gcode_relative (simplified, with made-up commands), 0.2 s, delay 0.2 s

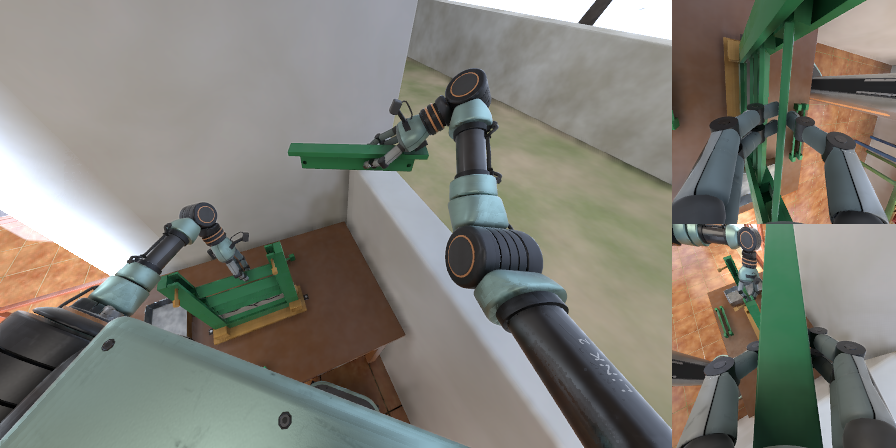R 620 88 648, -15 73 -66, 98 21 1, 14, tips 0 -15 145, 12 16 146, -12 16 146. L 366 408 313, -20 -42 -88, -70 -57 43, 2, tips 0 9 145, 12 -10 146, -12 -10 146. Base. Head 17 50. Camera 129 25 979, 61 19 -77, 29 -96 0

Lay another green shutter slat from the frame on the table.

T1 G91 G1 X0.0 Y0.0 Z0.0 A0.0 B0.0 C0.0 S0.0
T2 G91 G1 X0.2 Y0.1 Z40.2 A0.0 B0.0 C0.0 S0.0
